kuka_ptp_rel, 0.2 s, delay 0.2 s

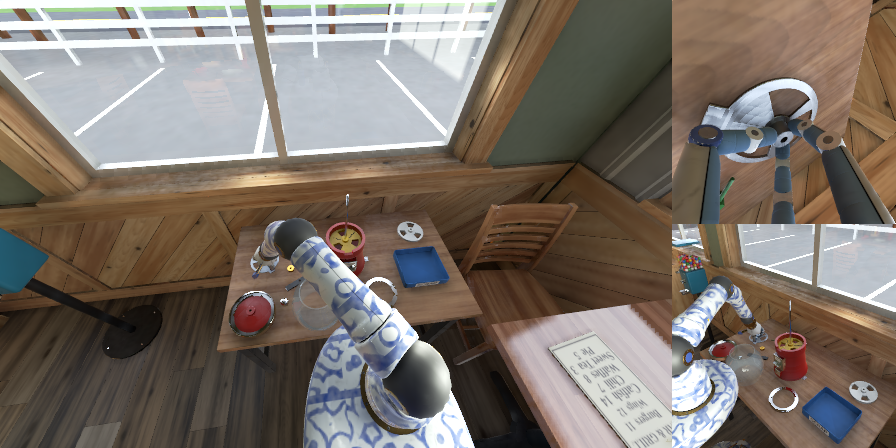R joints -35 73 1 74 -1 0 1, 605 398 21, 44 33 -84, 69 48 55, 17, tips 0 -17 133, 14 6 151, -16 7 151. Torso joints 580. Base. Head -7 49. Camera 18 142 882, 66 -8 -75, -12 -99 0

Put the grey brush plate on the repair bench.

GRIP(31.0)
SET_thumb({thumb_x 0.0, thumb_y 0.0, thumb_z 1.9})
SET_index({index_x -3.0, index_y -2.0, index_z -2.0})
SET_middle({middle_x 3.0, middle_y -0.4, middle_z -1.9})
